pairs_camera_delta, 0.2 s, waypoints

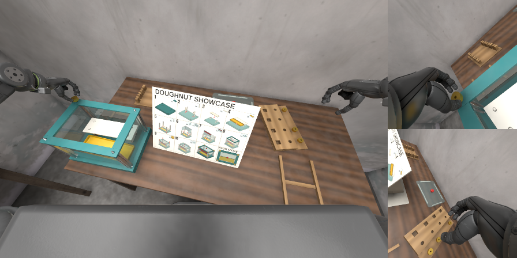R 443 -75 460, -1 53 85, -28 -82 51, 38, tips 12 14 105, 20 64 106, 5 64 105, -8 34 55, -18 33 50. L -507 -137 608, -1 52 86, -19 84 -51, 23, tips 12 -22 105, 20 -56 105, 5 -58 105, -9 -36 47, -18 -35 43. Base. Head 0 58. Camera 667, 0 -52 -85

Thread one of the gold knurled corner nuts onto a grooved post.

R: position x=+24 y=+10 z=+60 rotation rx=+0.4 ry=+3.8 rz=+5.3 grip=-5 thumb thumb_x=+0 thumb_y=+1 thumb_z=+0 index index_x=+0 index_y=-1 index_z=+0 middle middle_x=+0 middle_y=-1 middle_z=+0 ring ring_x=-1 ring_y=+0 ring_z=+0 little little_x=+0 little_y=+0 little_z=-2 | L: position x=+5 y=-10 z=-34 rotation rx=-0.1 ry=+0.1 rz=+1.1 grip=+12 thumb thumb_x=+0 thumb_y=+7 thumb_z=+0 index index_x=+0 index_y=-6 index_z=+0 middle middle_x=+0 middle_y=-5 middle_z=+0 ring ring_x=+0 ring_y=+3 ring_z=+3 little little_x=+0 little_y=+1 little_z=+3 | base forward=+0 left=+0 turn_left=+0.0
